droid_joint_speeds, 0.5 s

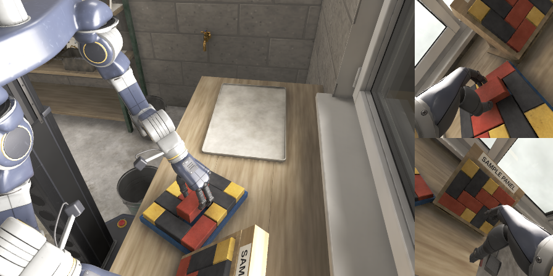R joints 91 18 -47 129 38 -105 -19, 341 -357 175, 0 0 -100, 100 0 0, 96, tips 15 -12 123, 21 106 124, 4 106 125, -13 107 122, -28 104 102. L joints 9 17 -57 110 -1 -86 26, 395 -32 93, -1 1 -100, -91 42 1, 43, tips 16 -19 124, 24 -77 125, 7 -77 125, -10 -42 56, -22 -41 51. Torso joints 562. Base. Camera 572 -522 775, -19 73 -66, 98 21 -4

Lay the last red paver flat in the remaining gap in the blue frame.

[0.00, 0.00, 0.00, 0.00, 0.00, 0.00, 0.00, 0.00, 0.000, 0.000, 0.000, 0.000, 0.000, 0.000, 0.000, 0.000, 0.000, 0.000, 0.000, 0.000, 0.000, 0.000, 0.000, -0.01, 0.01, 0.01, -0.03, 0.00, 0.03, 0.02, 0.71, 0.000, 0.000, 0.000, 0.000, 0.000, 0.000, 0.000, 0.000, 0.000, 0.000, 0.000, 0.000, 0.000, 0.000, 0.000, 0.000, 0.000, 0.000, 0.000]
